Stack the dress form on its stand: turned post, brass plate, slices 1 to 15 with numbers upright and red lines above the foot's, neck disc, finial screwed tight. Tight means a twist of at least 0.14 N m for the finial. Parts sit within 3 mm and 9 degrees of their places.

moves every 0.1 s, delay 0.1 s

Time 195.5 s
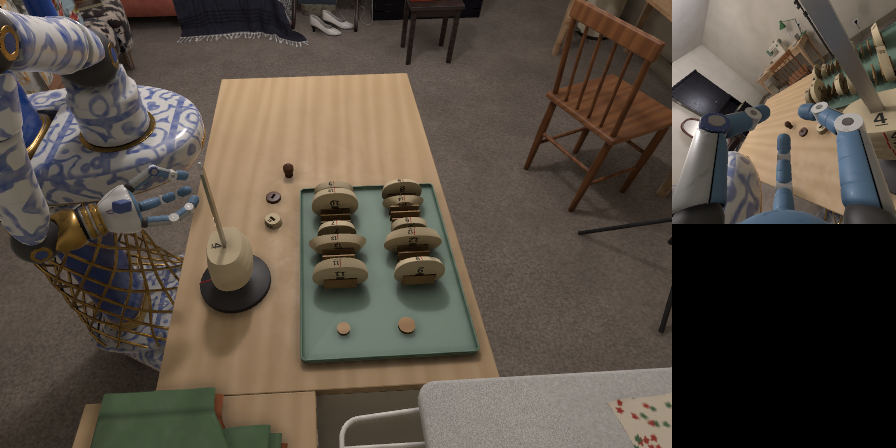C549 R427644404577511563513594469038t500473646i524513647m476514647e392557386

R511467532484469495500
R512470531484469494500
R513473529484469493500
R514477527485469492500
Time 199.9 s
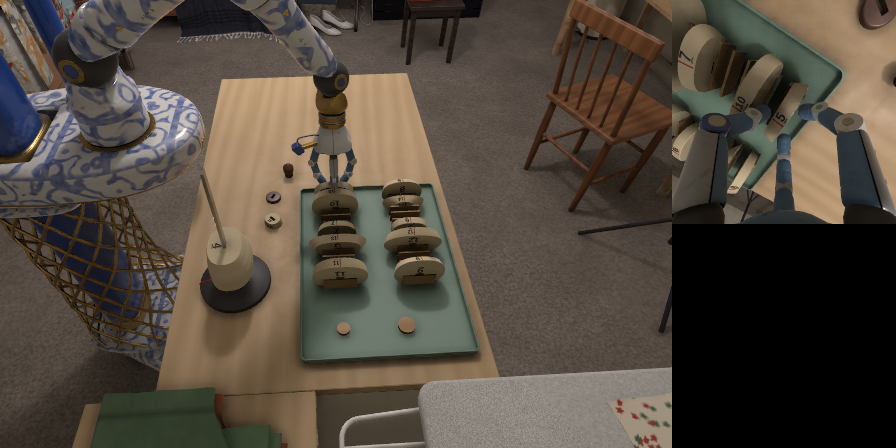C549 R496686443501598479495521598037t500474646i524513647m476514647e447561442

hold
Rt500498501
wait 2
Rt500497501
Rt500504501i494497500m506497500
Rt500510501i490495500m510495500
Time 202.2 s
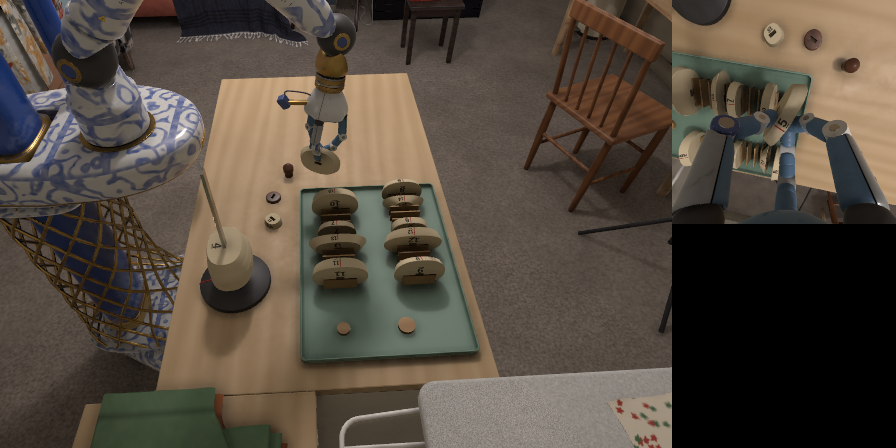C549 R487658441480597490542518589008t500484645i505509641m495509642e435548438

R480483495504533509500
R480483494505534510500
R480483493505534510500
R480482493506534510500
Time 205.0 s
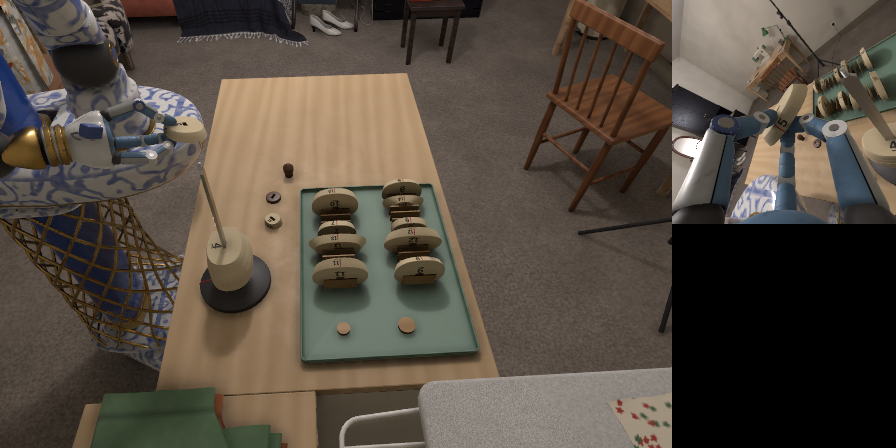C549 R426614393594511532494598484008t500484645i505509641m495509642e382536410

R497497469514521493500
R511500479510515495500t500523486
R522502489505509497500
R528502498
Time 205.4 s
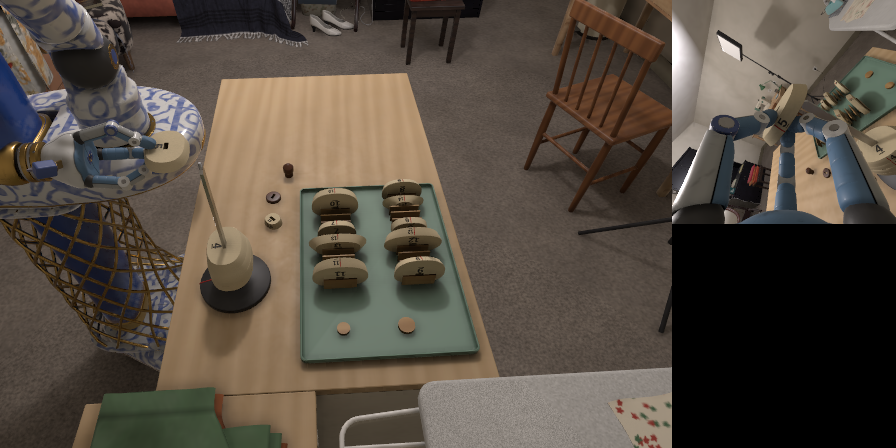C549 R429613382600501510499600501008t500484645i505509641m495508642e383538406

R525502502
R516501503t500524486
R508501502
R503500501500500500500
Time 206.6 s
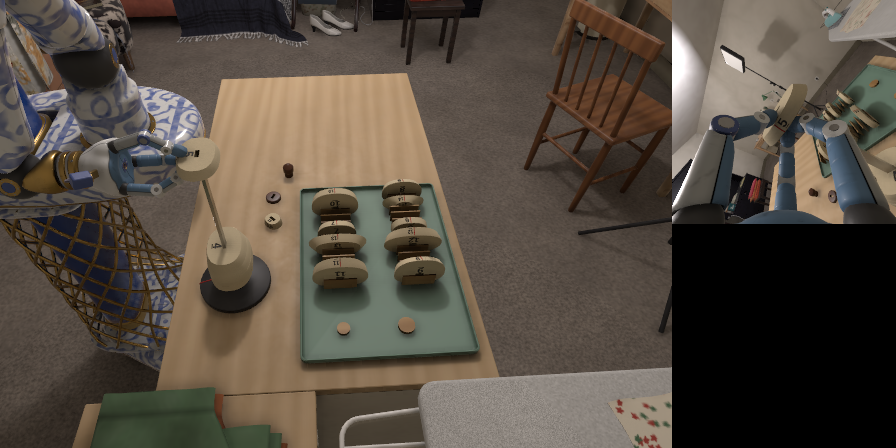C549 R438617383600496508504600501008t500484645i505509641m495508642e387542401

R500506500
R500504500
hold
hold
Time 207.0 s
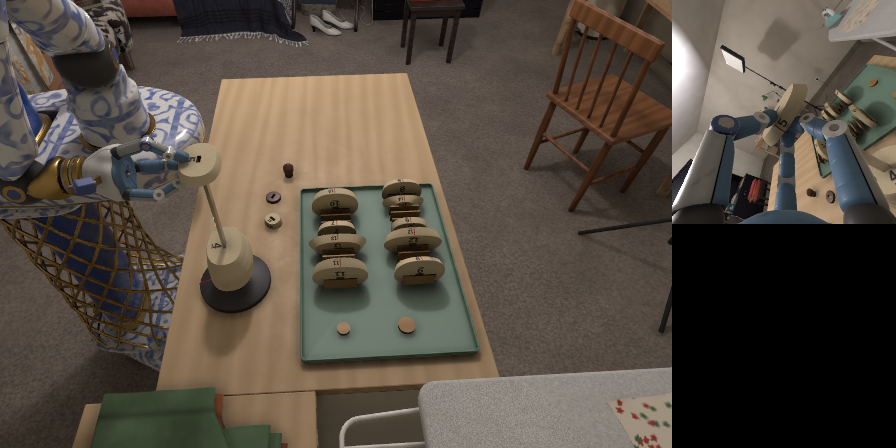C549 R437619383600496508504600501008t500484645i505509641m495508642e387544399

hold
R500502500
R500506500t500523486
R500514500
R500524500
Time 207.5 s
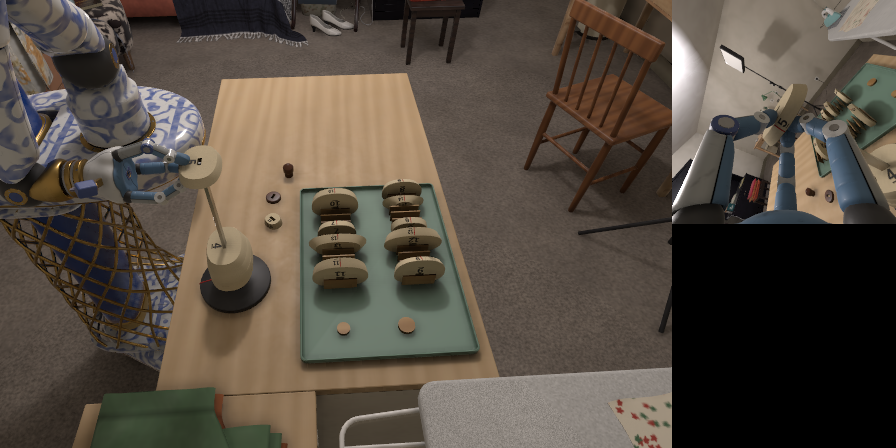C549 R437622383600496508504600501008t500484645i505509641m495508642e387546396

R500535499t500524486e492529469
R500543499e489537465
R499547500
R500549500
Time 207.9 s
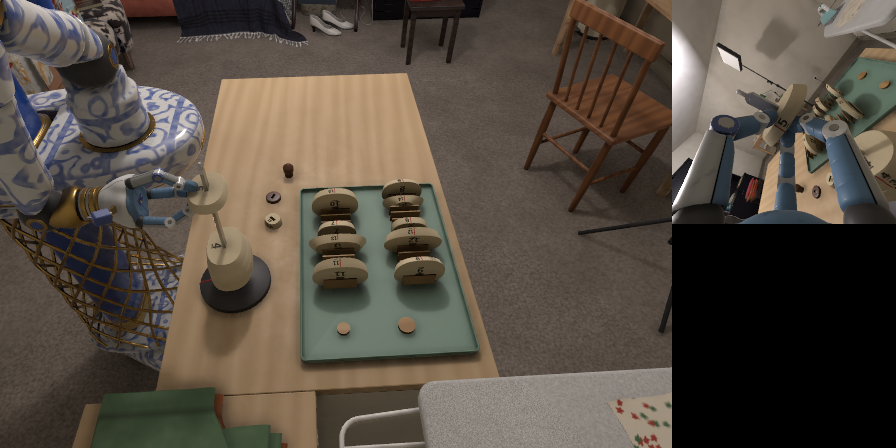C549 R437642383600495508505600501008t500484645i505509641m494508642e385562381

R500548500
R500545501
R500536501t500523486
R500526500
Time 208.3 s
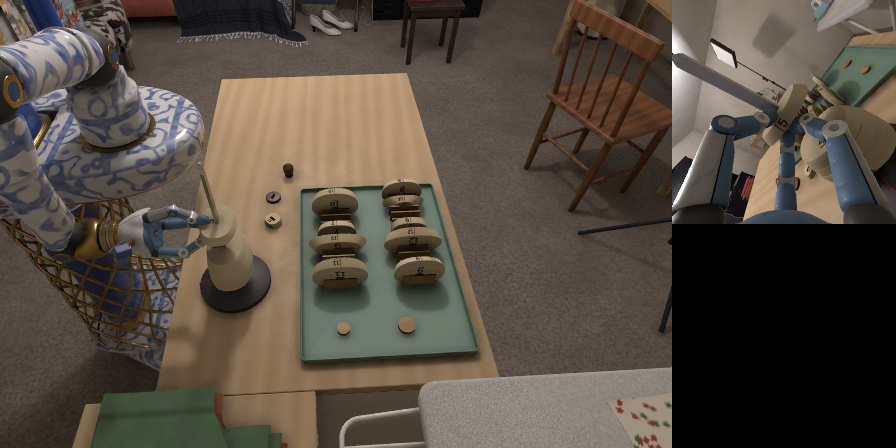C549 R437659383600495509505600501008t500484645i505509641m494508642e385581372

R500516500
R500508500e493506498
hold
Rt500524486
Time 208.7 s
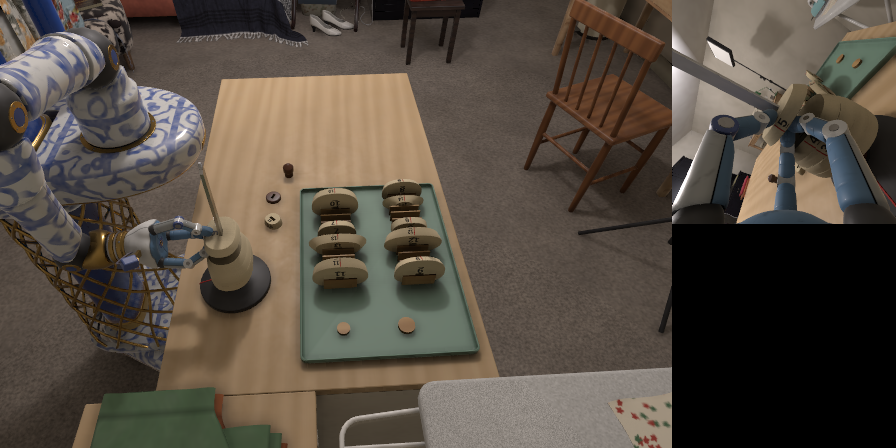C549 R437663383600496508504600501008t500484645i505509642m494508642e383585370

hold
hold
Rt500518490i485487488m516487487
Rt500506497i495495496m506495496
Rt500499500i501500500m499500500
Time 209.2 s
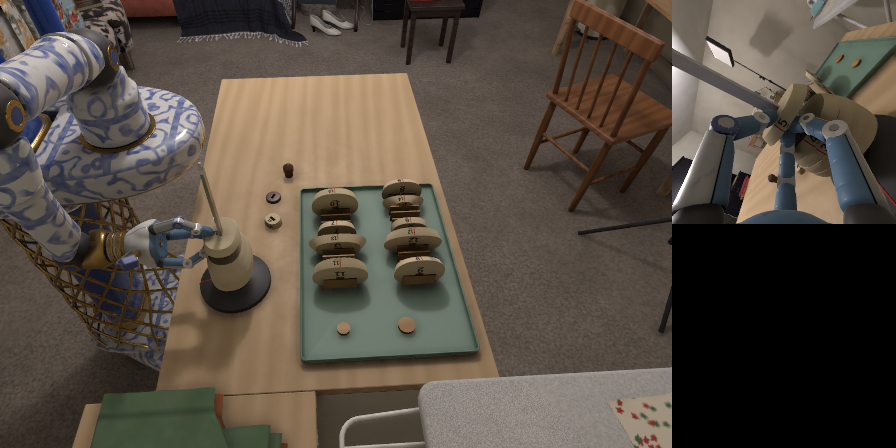C549 R437663383600496508504600501008t500483645i505509642m494509642e384585370

Rt500499500i501501500m499501500
Rt500499500i501501500m498501500
Rt500499499i502501500m498501500
Rt500495500i507503501m492503501
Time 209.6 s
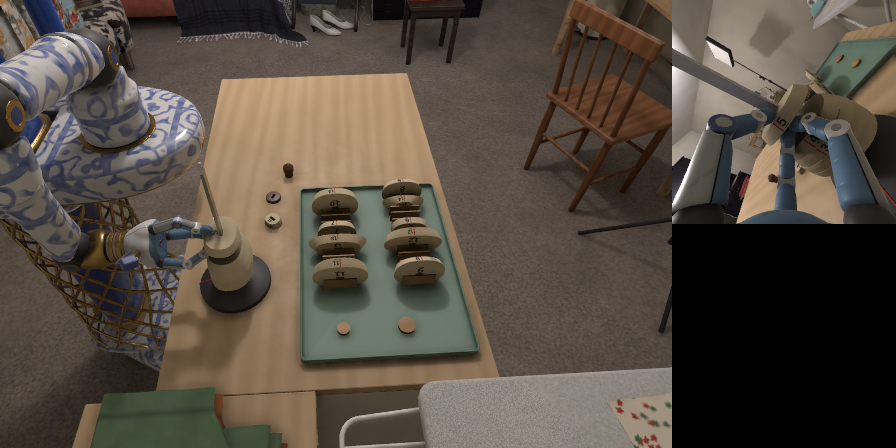C549 R437663383600496508504600501014t500480646i507510642m492510642e383585370

Rt500493500i511503503m486504503
Rt500493501i514504504m483505504
Rt500497501i512502504m484504504
Rt500500501i507501502m491502503
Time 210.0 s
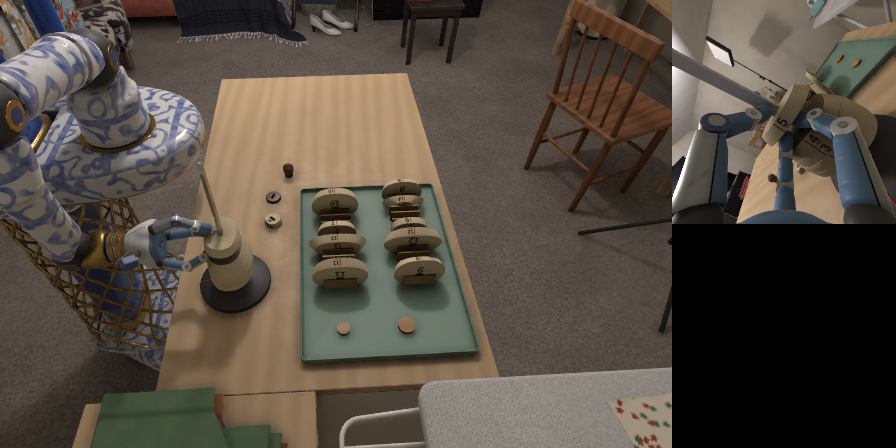C549 R437663383600496508504600501036t500472646i520514646m477513646e384585370

R498500500m495502502
R495500500m498501501
R490500499m500501500
R486499499m503499499
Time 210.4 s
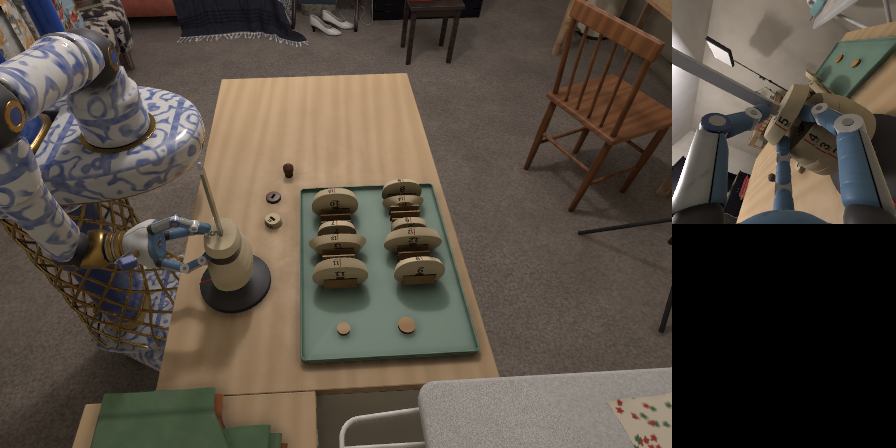C549 R435663383600496508504600501040t500473647i523514646m472515648e382585370

R481498501498499500500m504499499e482498500
R478495504496496500500e475494502
R481487513491490499500e485485505
R487478523486484499500e500474509
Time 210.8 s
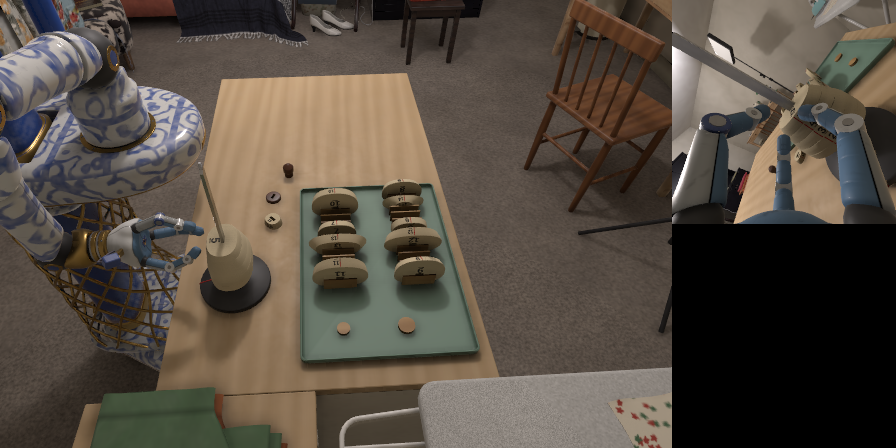C549 R427662384599497512504600496038t500473647i523514646m476514647e375582371

R495471532482478500500
R500467536479474499500
R502468537478473498500
R504469536477473497500
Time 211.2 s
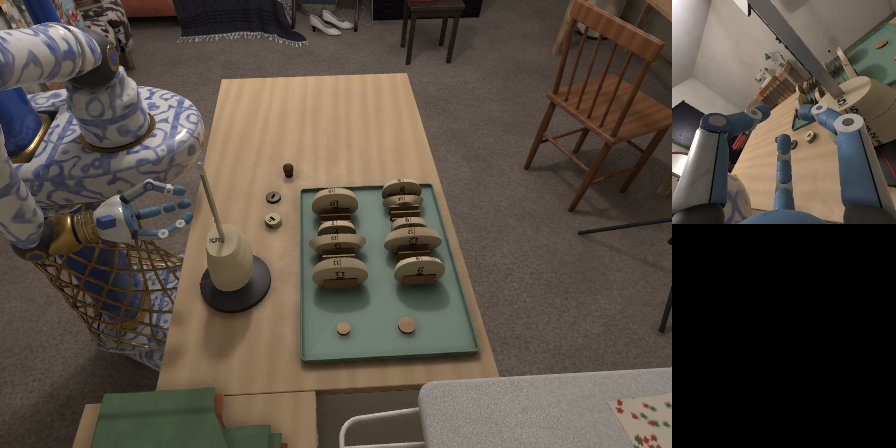C549 R425648401588505548512594467038t500473647i523514646m476514647e381564380

R505469535478473496500
R507470535478473495500
R509473533479473494500
R511475530480473493500
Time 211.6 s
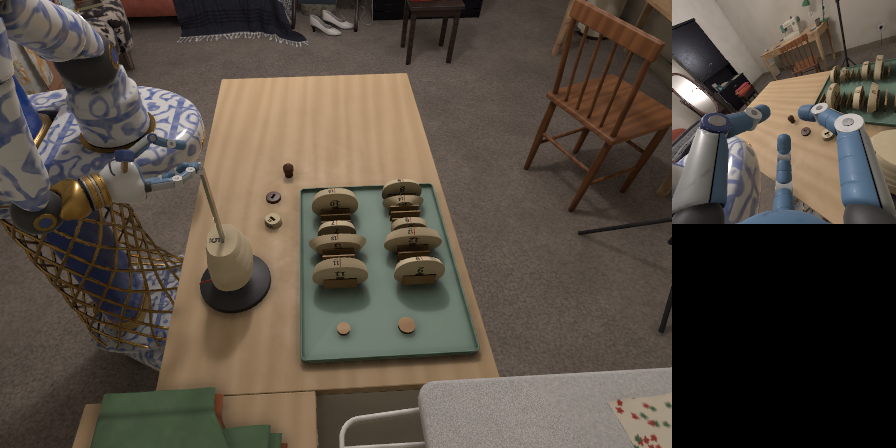C549 R427636417565521573535577447038t500473647i523514646m476514647e389545397

R513477528480473492500
R514479527480473491500
R516482525481473491500
R519485522481473491500
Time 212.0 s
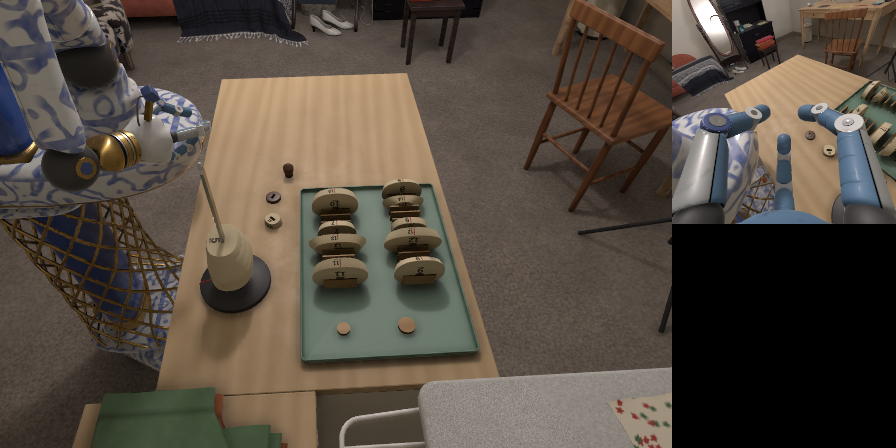C549 R432627429535540585565554447038t500473647i523514646m476514647e393534416

R522488519482473490500
R524491517483474490500
R526494514484474489500
R529497512484473489500
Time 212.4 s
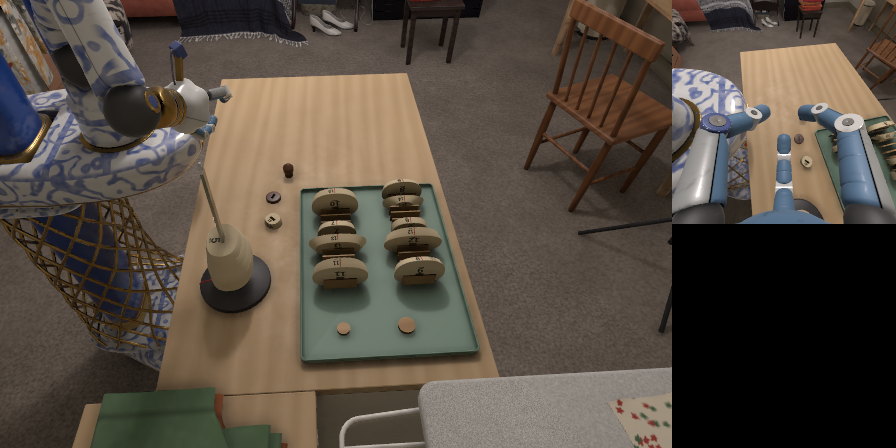C549 R442624436508559580590530469038t500473647i523514646m476514647e396530427

R532500509484473489500
R534502507485473488500
R536506504486473488500
R539509501485472488500
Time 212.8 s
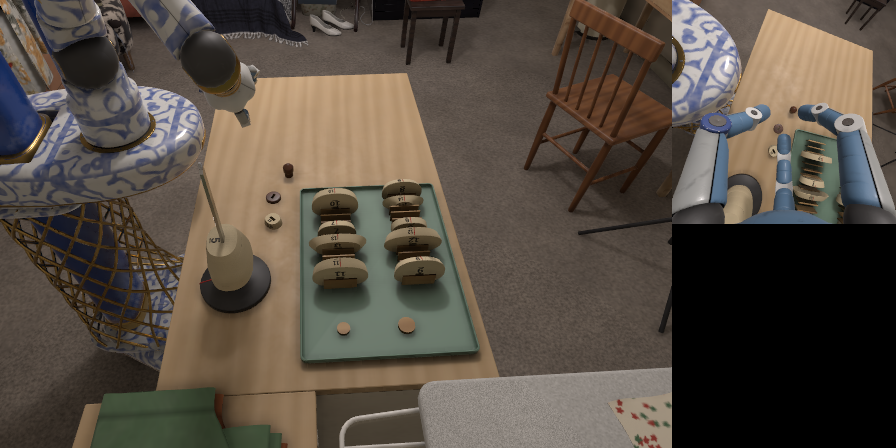C549 R454625438490574566599513500038t500473647i523514646m476514647e403532429

R542512499485472488500
R544515497486472488500
R546519493487472488500
R549522490487471488500
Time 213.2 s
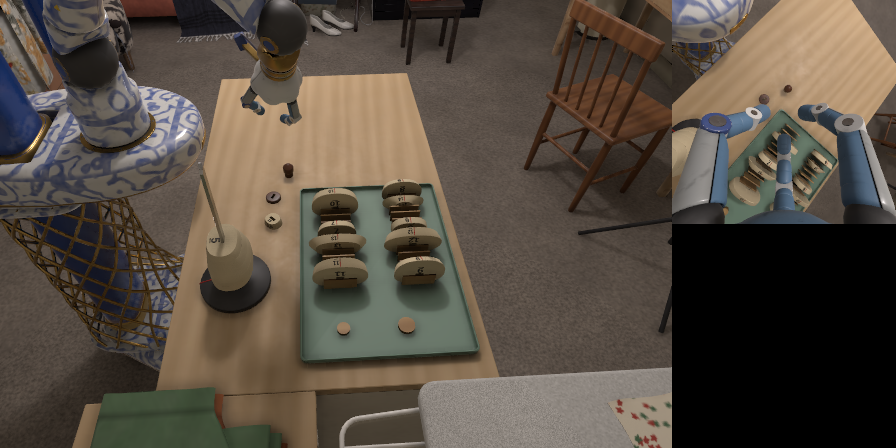C549 R475632436480590539589499546038t500473647i523514646m476514647e417538427

R550524489487472488500
R549525488487473488500
R550526485487473488500
R550527483488474489500
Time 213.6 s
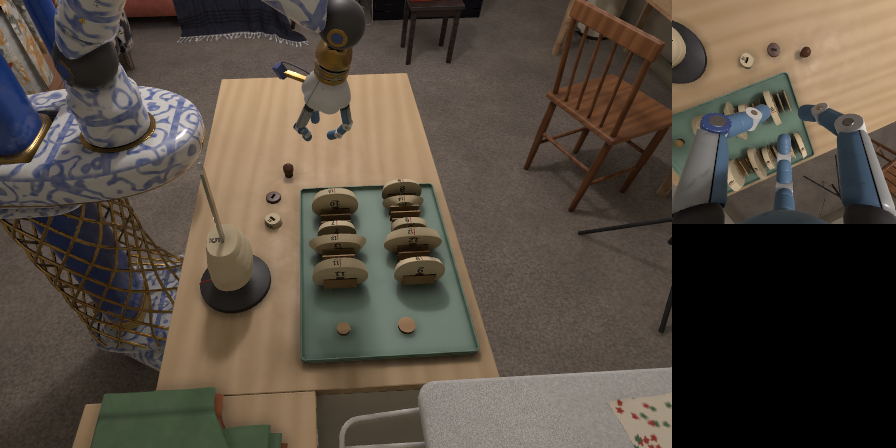C549 R494641431483597517565498576038t500473647i523514646m476514647e432549428

R550529482489475489500
R549530482489475489500
R548529481489476489500
R548529481490477489500
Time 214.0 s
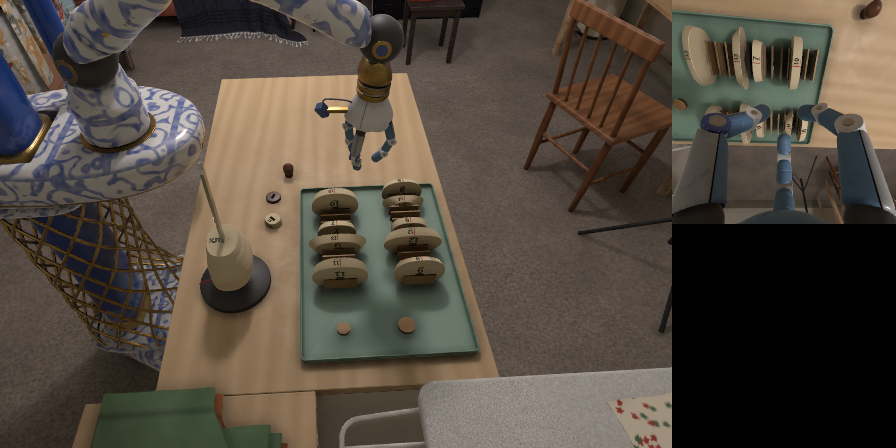C549 R519655422497600496527505596038t500473647i523514646m476514647e445563429

R544531481490478490500
R539532483491481491500
R527530487494487493500
R515527491496492495500
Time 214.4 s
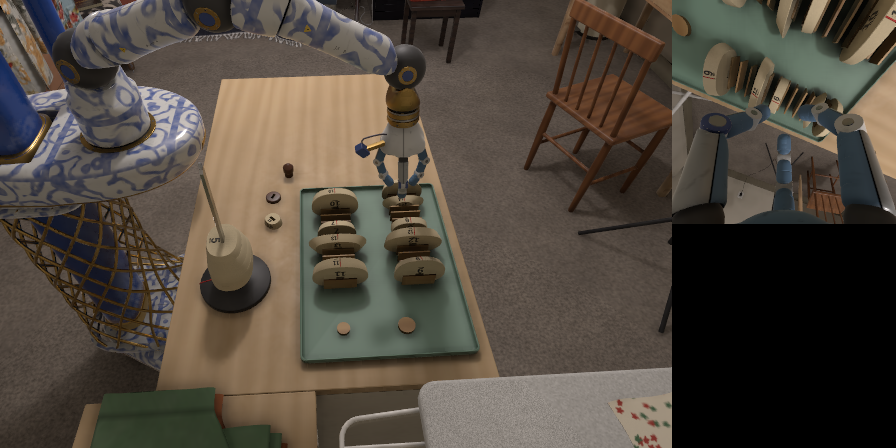C549 R537668416511598486500514599038t500473647i523514646m476514647e453578429

R506520495
R501512497
hold
R499501499
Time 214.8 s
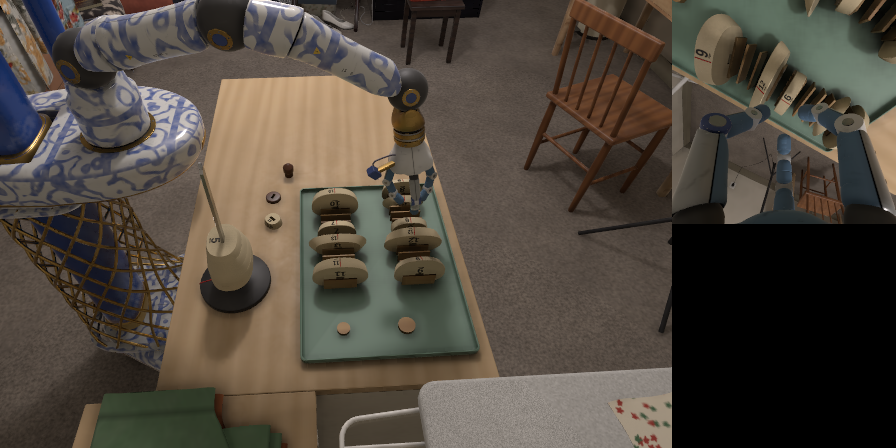C549 R538674415514598485497516599038t500473647i523514646m476514647e455581429

hold
hold
R500504499500500499500
R499509499
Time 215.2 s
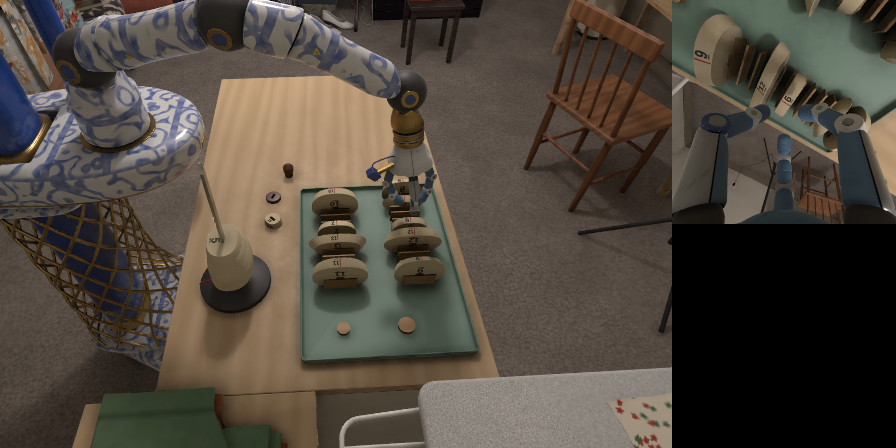C549 R538675415515598485497516599038t500473647i523514646m476514647e455581429

R499514500
R500517500500500499500
R500518500
R499516500
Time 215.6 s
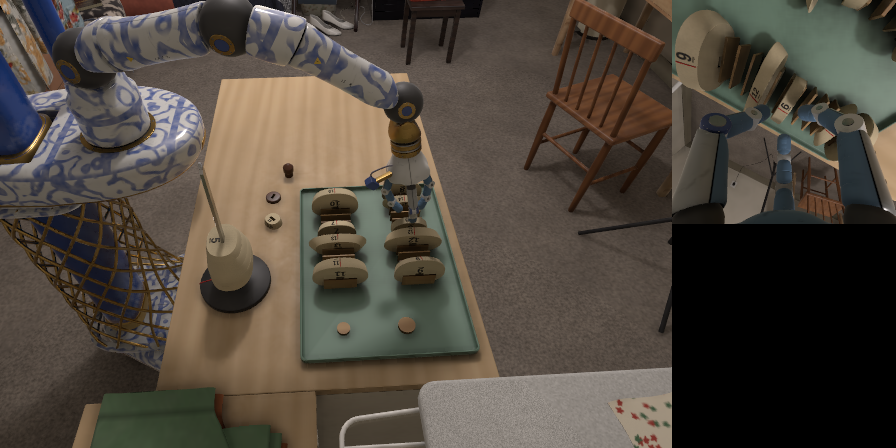C549 R538682415515598485498516599038t500473647i523514646m476514647e456584429

R500514500
R500513500
R500509500
R500506500
